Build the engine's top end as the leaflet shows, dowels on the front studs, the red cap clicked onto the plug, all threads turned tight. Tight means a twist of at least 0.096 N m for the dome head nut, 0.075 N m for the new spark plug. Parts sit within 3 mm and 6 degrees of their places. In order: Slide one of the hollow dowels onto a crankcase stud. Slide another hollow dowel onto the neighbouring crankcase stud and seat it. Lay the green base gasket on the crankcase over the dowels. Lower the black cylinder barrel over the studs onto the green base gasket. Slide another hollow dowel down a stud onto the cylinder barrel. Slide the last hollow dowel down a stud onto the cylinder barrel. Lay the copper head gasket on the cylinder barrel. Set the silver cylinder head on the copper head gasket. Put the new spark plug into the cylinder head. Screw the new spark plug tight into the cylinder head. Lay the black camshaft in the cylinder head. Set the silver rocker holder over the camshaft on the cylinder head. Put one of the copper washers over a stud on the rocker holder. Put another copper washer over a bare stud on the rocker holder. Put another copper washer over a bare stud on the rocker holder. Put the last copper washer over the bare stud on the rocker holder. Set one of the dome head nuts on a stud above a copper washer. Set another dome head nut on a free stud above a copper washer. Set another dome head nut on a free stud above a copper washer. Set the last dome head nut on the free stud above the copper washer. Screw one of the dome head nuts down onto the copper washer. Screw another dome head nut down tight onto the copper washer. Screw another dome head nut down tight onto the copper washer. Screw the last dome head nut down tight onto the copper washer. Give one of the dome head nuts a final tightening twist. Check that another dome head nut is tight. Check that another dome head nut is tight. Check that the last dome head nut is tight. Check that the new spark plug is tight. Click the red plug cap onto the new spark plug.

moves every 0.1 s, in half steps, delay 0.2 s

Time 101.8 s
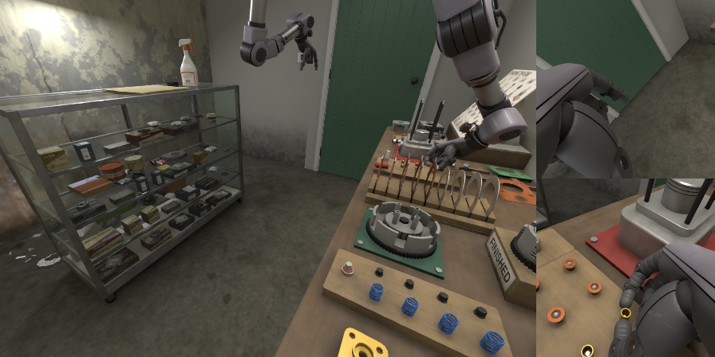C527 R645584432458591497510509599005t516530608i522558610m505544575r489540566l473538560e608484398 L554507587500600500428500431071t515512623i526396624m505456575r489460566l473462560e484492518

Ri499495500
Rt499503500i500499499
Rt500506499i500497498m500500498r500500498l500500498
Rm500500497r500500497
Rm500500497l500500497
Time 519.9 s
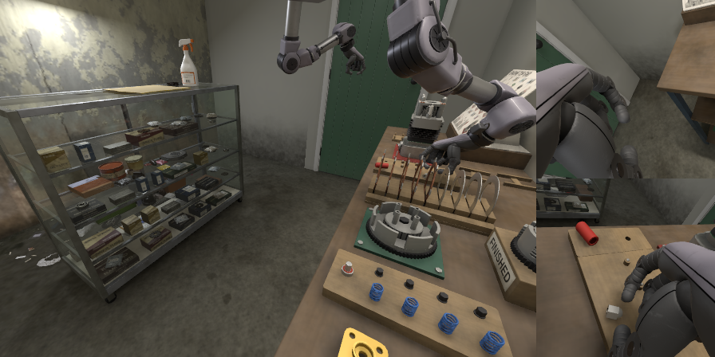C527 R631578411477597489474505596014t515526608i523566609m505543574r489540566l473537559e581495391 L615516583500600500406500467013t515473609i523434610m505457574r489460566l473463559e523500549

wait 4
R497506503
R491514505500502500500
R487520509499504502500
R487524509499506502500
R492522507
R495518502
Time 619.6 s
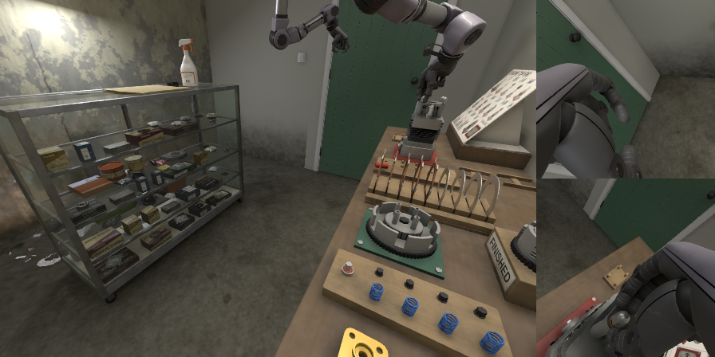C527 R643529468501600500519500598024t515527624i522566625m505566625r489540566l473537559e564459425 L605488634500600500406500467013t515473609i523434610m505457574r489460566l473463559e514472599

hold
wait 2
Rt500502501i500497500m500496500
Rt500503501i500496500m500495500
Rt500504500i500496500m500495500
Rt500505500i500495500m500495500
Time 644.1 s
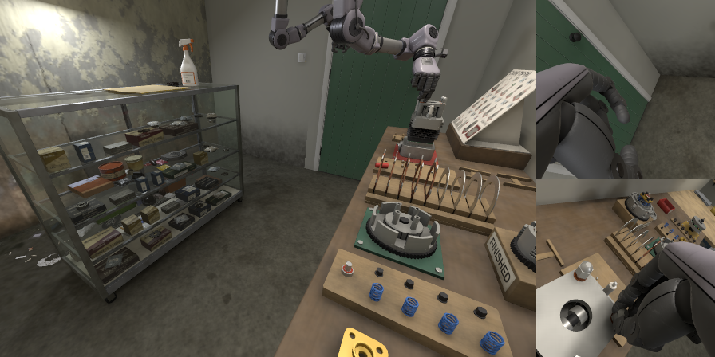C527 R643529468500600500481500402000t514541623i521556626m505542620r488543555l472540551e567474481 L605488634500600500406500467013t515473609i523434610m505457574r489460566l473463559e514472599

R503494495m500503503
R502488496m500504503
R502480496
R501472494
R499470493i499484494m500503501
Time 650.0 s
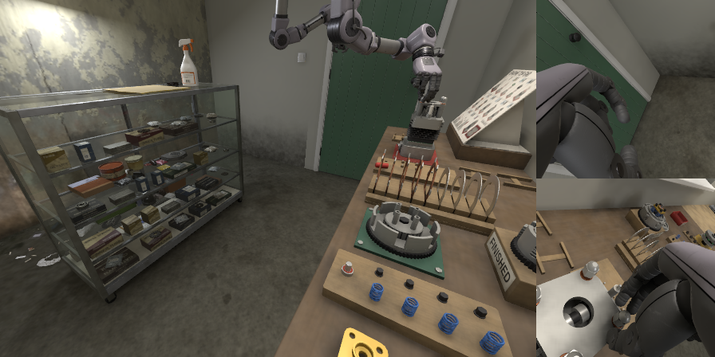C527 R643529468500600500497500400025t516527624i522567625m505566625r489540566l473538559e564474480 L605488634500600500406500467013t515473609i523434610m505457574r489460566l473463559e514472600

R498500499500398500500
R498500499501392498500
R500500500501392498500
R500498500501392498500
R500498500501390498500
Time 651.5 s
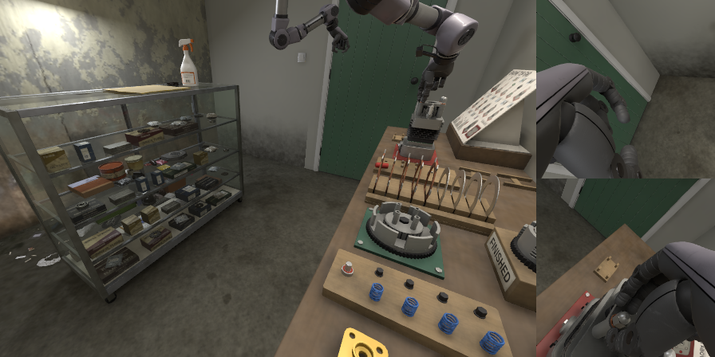C527 R643529468501600499532500595025t516527624i522567625m505567625r489540566l473538559e560459425 L605488634500600500406500467013t515473609i523434610m505457574r489460566l473463559e514472600

hold
hold
R502500501500500500500t499501500i500498500m500498500
Rt499504500i500495500m500495500
R500500500
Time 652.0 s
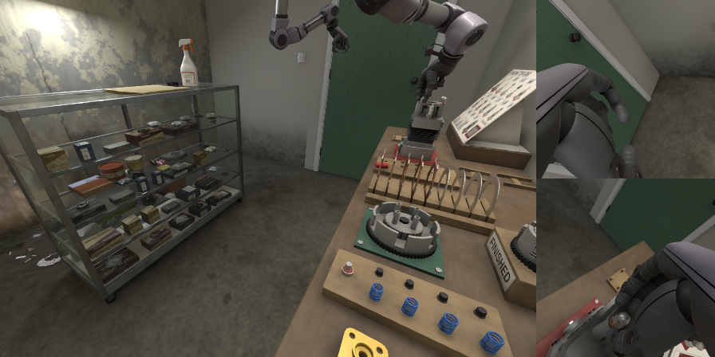C527 R643529468500600500519500598025t515527624i522567625m505566625r489540566l473538559e566459425 L605488634500600500406500467013t515473609i523434610m505457574r489460566l473463559e514472600

Ri500495500m500495500
Rt500503501i500495500m500495500
Ri500495500m500495500
Rt500504500i499495500m500495500
Rt500506500i499494500m500495500
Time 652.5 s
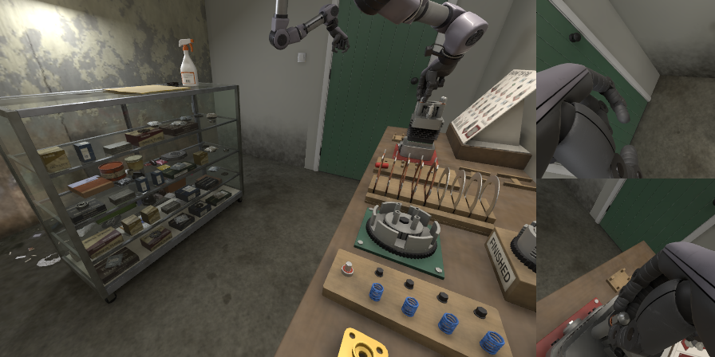C527 R643529468500600500519500598013t515531624i522559625m505559625r489540566l473538559e566459425 L605488634500600500406500467013t515473609i523434610m505457574r489460566l473463559e514472600

Rt501505499i500498499m500498499
Rt502513496i500495497m500495497r500500498l500500499
Rt502520492i499491496m500492495r500500497l500500497
Rt502522492i499489496m500490495
R500498500500502500500t502521492i499489496m500489495r500500497
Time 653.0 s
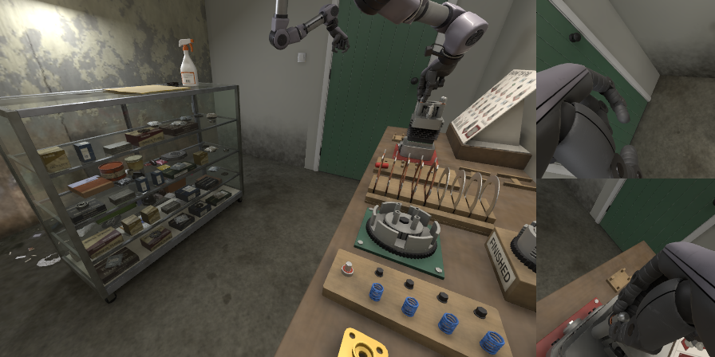C527 R643529468500600500519500598007t515534625i521557625m505556625r489540565l473538559e565459425 L605488634500600500406500467013t515473609i523434610m505457574r489460566l473463559e514472600

R502500501500510500500r500500497l500500498
R502500501500522500500m500490495l500500498
R502500501500544500500i499489496r500500497l500500498
R501500503500566500500l500501498
R501500503500588500500
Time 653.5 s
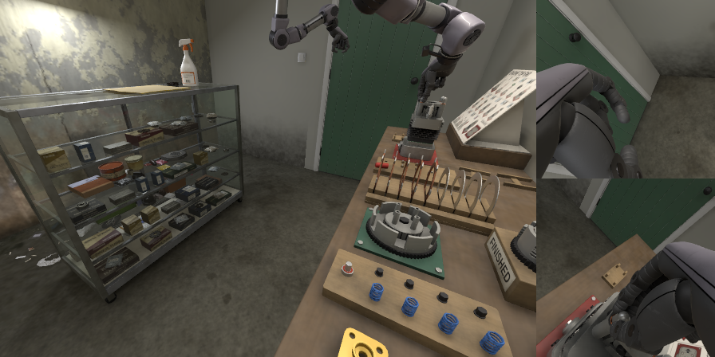C527 R643529468500600500530500595006t515535624i521556625m505555625r489540561l473538555e564459425 L605488634500600500406500467013t515473609i523434610m505457574r489460566l473463559e514472600

R501500503500604500500r500501498l500501498
R501500503499612497500
R501500503499610497500
R501500503498610499500r500501499l500501499
R502500501498610499500
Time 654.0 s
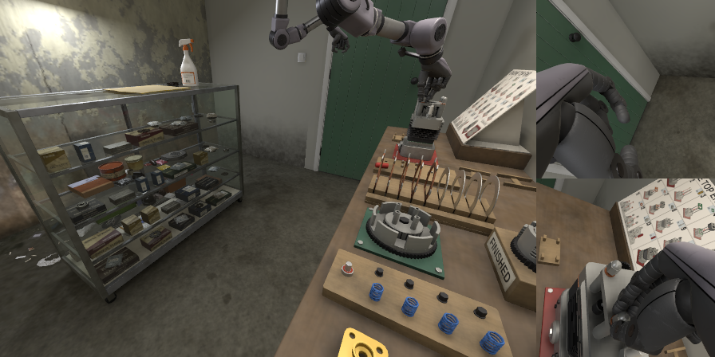C527 R643529468500600501593500536006t514535624i521556625m505555625r488541557l473539552e545465436 L605488634500600500406500467013t515473609i523434610m505457574r489460566l473463559e514472600

R502500501498612499500
R502500501497610501500t504521492r500501499l500501499
R504500502499612502500
R502500501499612502500
R502500501499612502500
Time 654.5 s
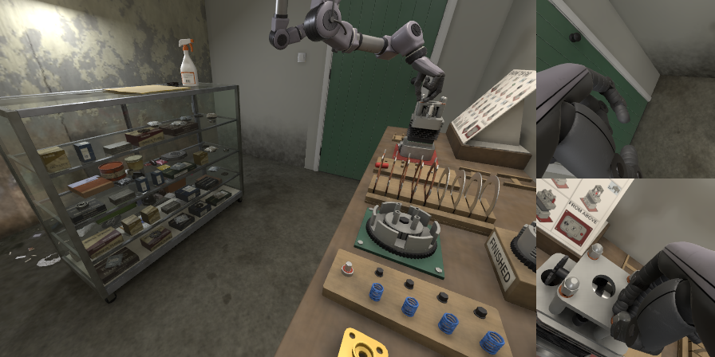C527 R643529468500600501572501431006t514535624i521556625m505556625r488543556l472540551e545474470 L605488634500600500406500467013t515473609i523434610m505457574r489460566l473463559e514472599

R502500501499610502500
R501498503499598502500
R501498503498578504500
R502498501498546504500
hold
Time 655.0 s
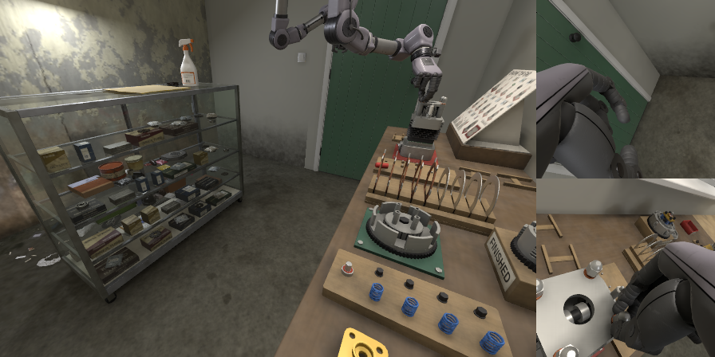C527 R643529468501600500489500401006t514535624i521556625m505556625r488543556l472540551e565474480 L605488634500600500406500467013t515473609i523434610m505457574r489460566l473463559e514472599

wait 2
R501498503
Rt503517494i499490496m500491496
Rt501507498i500496498m500496498
R501500503t500499500i500501500m500500499
R502500501500498500500m500501500
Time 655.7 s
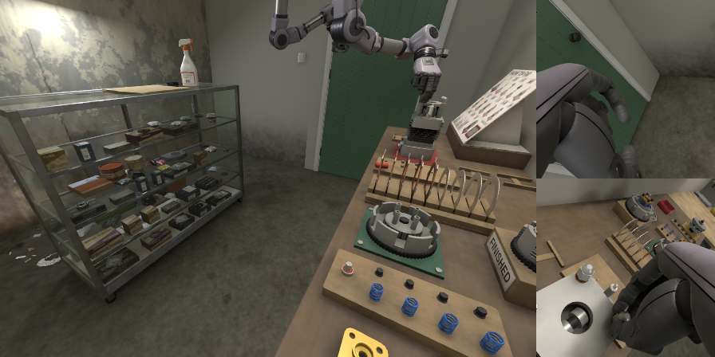C527 R643529468500600500482500402008t514535624i521558625m505557625r488543556l472540551e568474481 L605488634500600500406500467013t515473609i523434610m505457574r489460566l473463559e514472600

R502500501500496500500t500499500
R501500503500488500500t500499500i500500499m500500499
R501500503502476501500t500498500i500502500m500501500
R500500500502456501500t500494500i501507500m500506499r500499502l500499502
R500500500501438498500t501493500i501509500m500508499r500499505l501498505
R497502501501420498500t501496500i501506500m500507499r500499505l501497505
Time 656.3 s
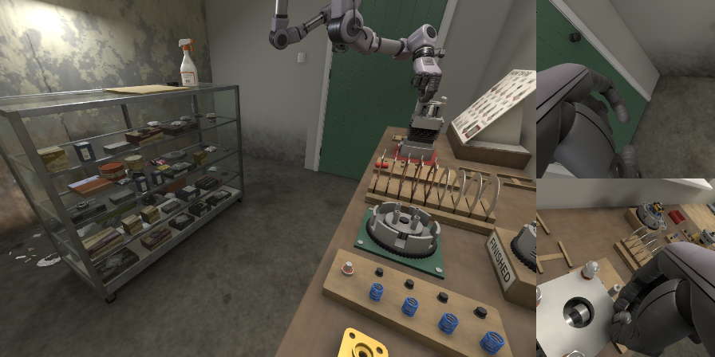C527 R644529468499600500502500400015t514531624i522561626m505561626r488542556l472540551e563475480 L605488634500600500406500467013t515473609i523434610m505457574r489460566l473463559e514472600

R497502501500404500500m500503500r500499505l500498505
R498500499498396499500m500500501r500499505l500499504
R498500499501394498500i500499500r500499505l500500503
R498500499501394498500
R498500499501396498500l500500501
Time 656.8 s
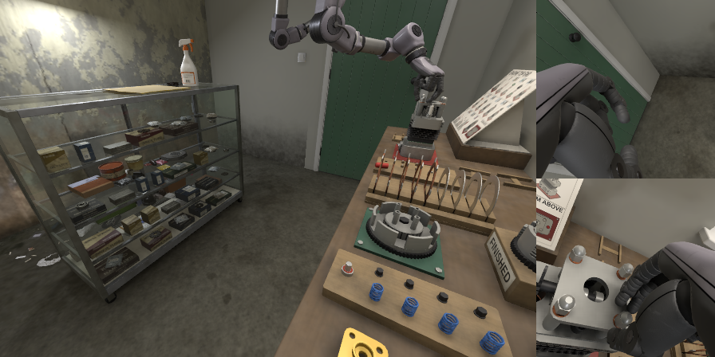C527 R644529468499600500571500430025t515527624i522567626m505567625r489541564l473537558e548474473 L605488634500600500406500467013t515473609i523434610m505457574r489460566l473463559e514472600

R498500499501394498500
R497498497502396501500
R499498497502396501500
R499500497502394501500
R498500499502396501500
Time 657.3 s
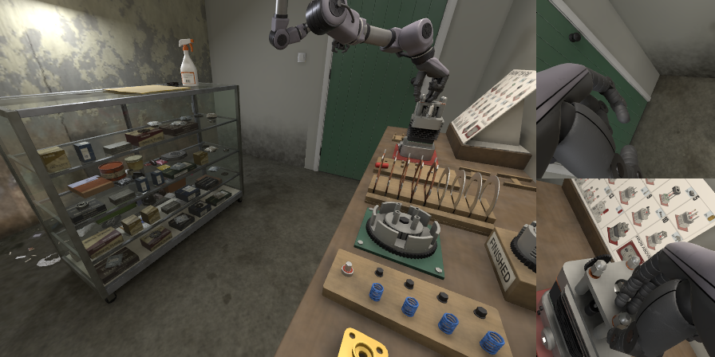C527 R643529468500600499595500530024t515527624i522566625m505567626r489540566l473537559e543467442 L605488634500600500406500467013t515473609i523434610m505457574r489460566l473463559e514472600

R498500499502394501500
R499500497502404501500
R499498497504420502500
R498498499504448502500
R500498500501480503500
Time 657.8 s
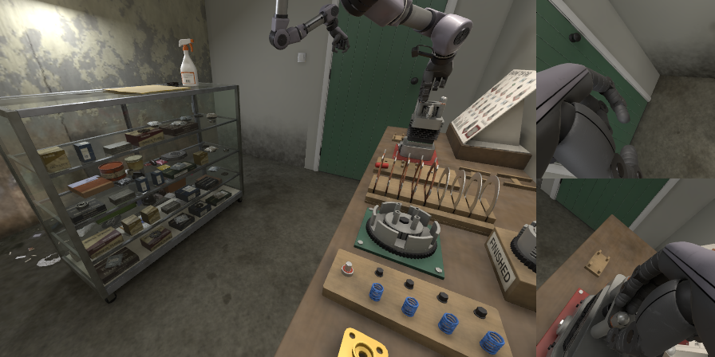C527 R643529468501600500536500593024t515527624i522566625m505567626r489540566l473537559e561459425 L605488634500600500406500467013t515473609i523434610m505457574r489460566l473463559e514472600

hold
hold
R501500498i500498500m500498500
Rt500504500i500495500m500495500
Ri499494500m500494500
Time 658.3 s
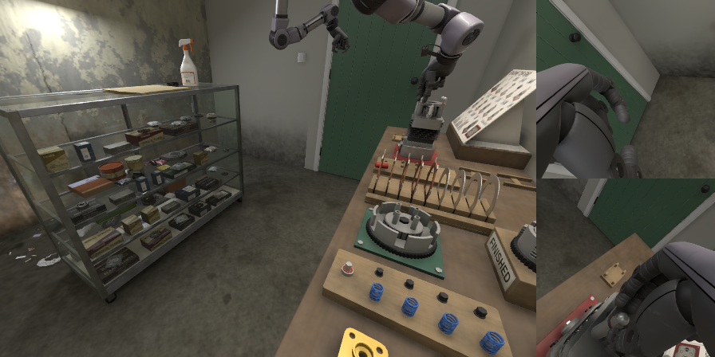C527 R643529468500600500528500596024t515527624i522566625m505567626r489540566l473537559e563459425 L605488634500600500406500467013t515473609i523434610m505457574r489460566l473463559e514472599

Rt500504500i499494500m500494500
Rt500504500i499494500m500494500
Rt500504500i499494499m500494499
Rt500502500m500494499
Rt500499500i500499500m500494500
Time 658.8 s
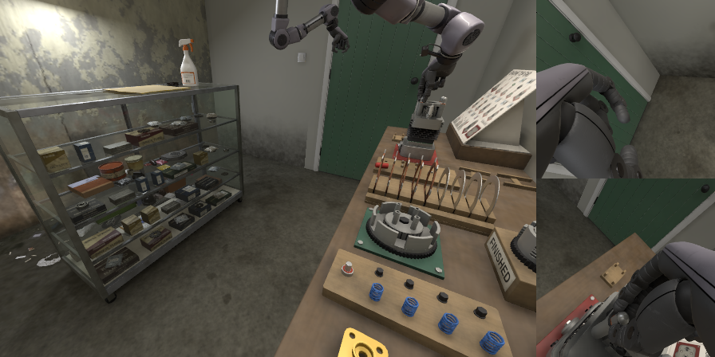C527 R643529468500600500528500596010t515532625i521558626m505557626r489540566l473537559e563459425 L605488634500600500406500467013t515473609i523434610m505457574r489460566l473463559e514472600

Rt501504499i500497499m500499500
Rt501513497i499493498m500497498r500500498l500501499
Rt502518494i499491496m500495496r500500497l500500497
Rt501516495
Rt502516495i499489497m500493497r500500497l500500498
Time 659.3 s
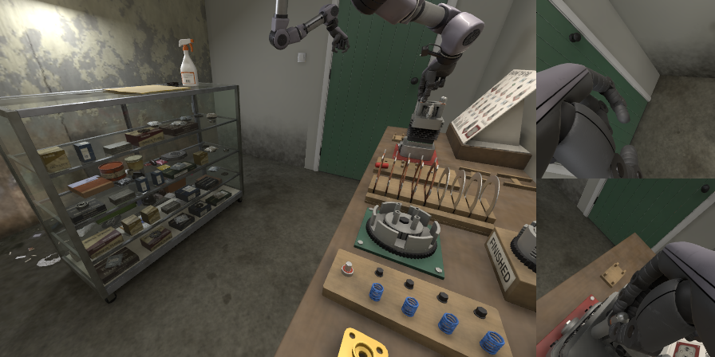C527 R643529468500600500528500596007t515533624i521557626m505554625r489540565l473538559e563459425 L605488634500600500406500467013t515473609i523434610m505457574r489460566l473463559e514472600

R500500500500508500500t502516495i499489497r500500497l500500498
R500500500500518500500l500500498
R500502500500540500500t502517494i499489495r500500497l500500498
R500502500500562500500l500501498
R499502502500584500500t503519494i499488496m500494497r500501497l500501498
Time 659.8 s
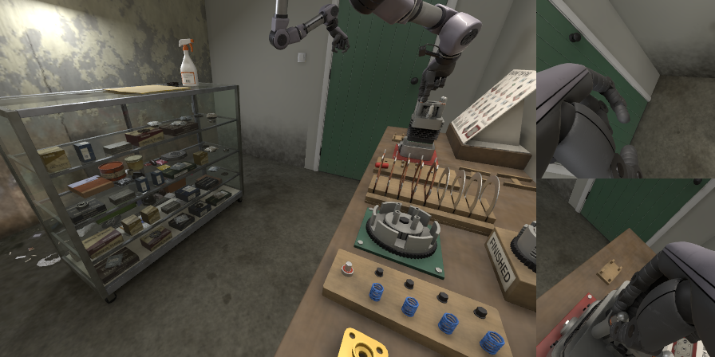C527 R643529468500600500537500593006t514534624i521557626m505553625r489540561l473537555e562459425 L605488634500600500406500467013t515473609i523434610m505457574r489460566l473463559e514472600

R499502502500598500500t504521492i499487495m500493496l500501498
R499502502498604499500t504522492r500501498l500501498
R501502503498604499500m500492496r500501498
R500502504498606499500i499487495l500501499
R501502503498606499500t505522492r500501499l500501499
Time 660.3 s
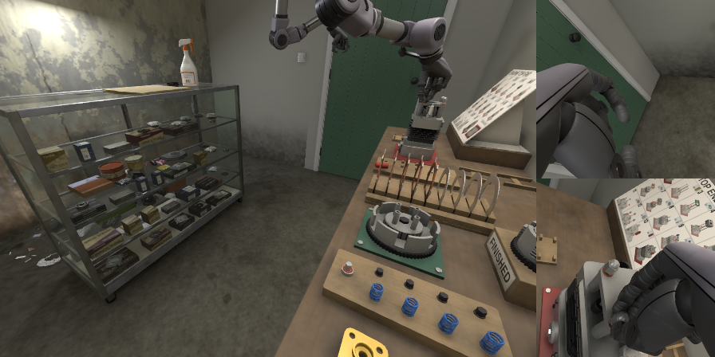C527 R643529468499600500597501524005t513534624i521556626m505553625r488542557l472539552e542467442 L605488634500600500406500467013t515473609i523434610m505457574r489460566l473463559e514472599

R500502504498608499500
R503502503500610500500
R503502503500608500500
R503500503498606499500
R503502503499608502500
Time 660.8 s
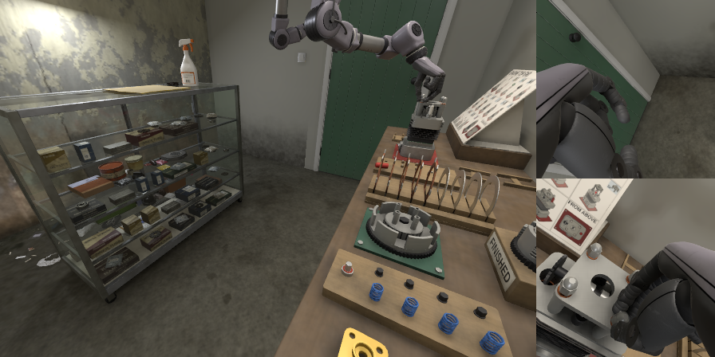C527 R643529467500600501579501439006t513534624i521556626m505553625r488543556l472540551e542473465 L605488634500600500406500467013t515473609i523434610m505457574r489460566l473463559e514472599

R505502504499606502500
R505500504500596500500
R505500504500582500500t507522492m500492496
R505500503499550502500
R505500503501520503500
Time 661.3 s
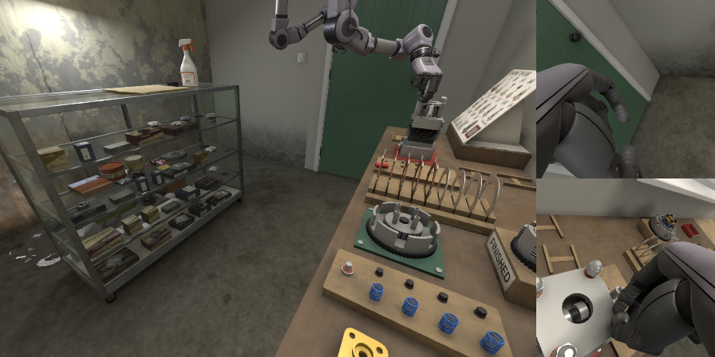C527 R643529467501600500490500401006t513535624i521556626m505554625r488543556l472540551e565474480 L605488634500600500406500467013t515473609i523434610m505457574r489460566l473463559e514472599

hold
hold
Rt504513496i499492497m500495498
R505500503501498498500t501502500i500498500m500499500
R505500503501496498500t500499500i500501500m500501500
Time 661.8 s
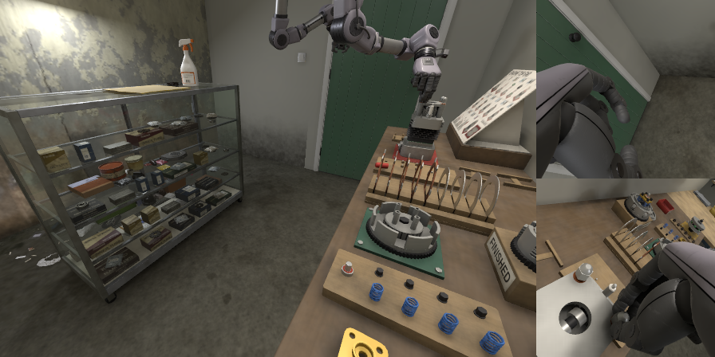C527 R643529467500600500481500402006t514535624i521557626m505554625r488543556l472540551e568474481 L605488634500600500406500467013t515473609i523434610m505457574r489460566l473463559e514472600

R505502503502494501500
R505502503502486501500t500499500m500501500
R504500502500472500500i500500499m500501500
R503500503500452500500t500496499i500504499m500504500
R503502503500434500500t501493500i501509499m500511500r500498504l500499503
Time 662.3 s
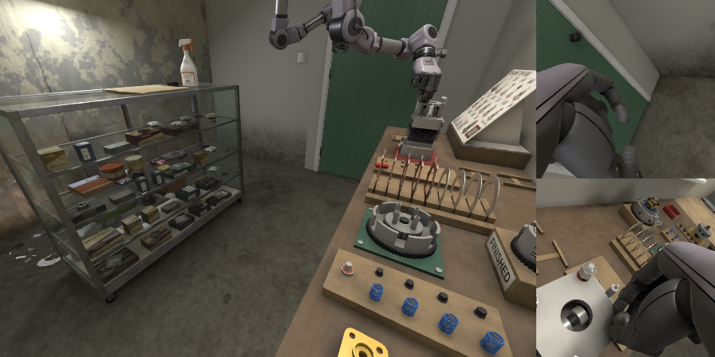C527 R643529467500600500489500401010t513532625i521559626m505556625r488543556l472540551e566474480 L605488634500600500406500467013t515473609i523434610m505457574r489460566l473463559e514472600

R501502503501418498500t501494500i501509500m500512500r500497506l501498505
R500500500501404498500t501498500i500505500m500510499r500497507l501498506
R496500498500400500500m500502500r500499506l500499505
R498500499500400500500i500499500m500498500l500500504
R500500500500400500500r500501503
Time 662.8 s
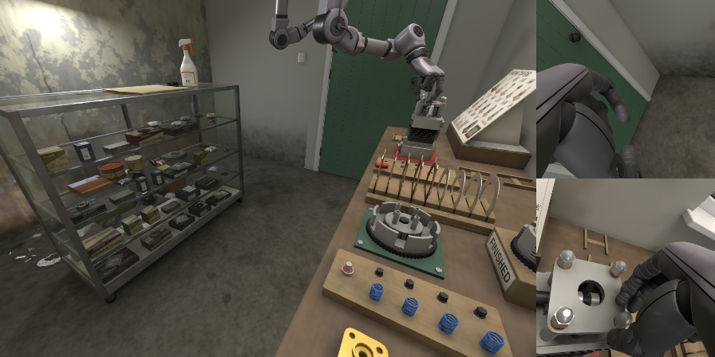C527 R644529468500600500565500424027t514527624i522568625m505570625r489539563l473538557e547474472 L605488634500600500406500467013t515473609i523434610m505457574r489460566l473463559e514472600

R498500499500398500500i500499500l500500501
R498500499503400499500
R498500499503404499500
R498500499502410501500
R498500499502426501500
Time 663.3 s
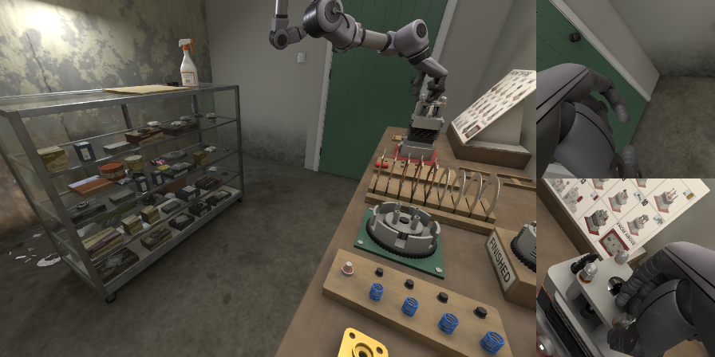C527 R643529468500600500600500497024t514527624i522567625m505567625r489540566l473538559e540471454 L605488634500600500406500467013t515473609i523434610m505457574r489460566l473463559e514472600

R498498499502456501500
R498500499
hold
hold
R499502497500452500500
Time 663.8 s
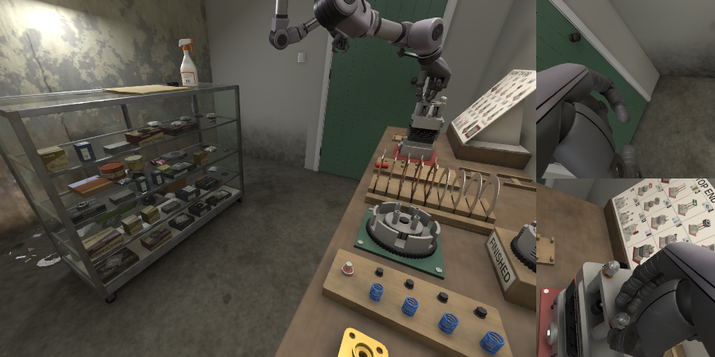C527 R643529468500600500591500541024t514527624i522567625m505567625r489540566l473538559e544466438 L605488634500600500406500467013t515473609i523434610m505457574r489460566l473463559e514472600

R499502497500406500500
R501500494500388500500
R498500499501388503500
R498500499501382503500
R499500497502392501500
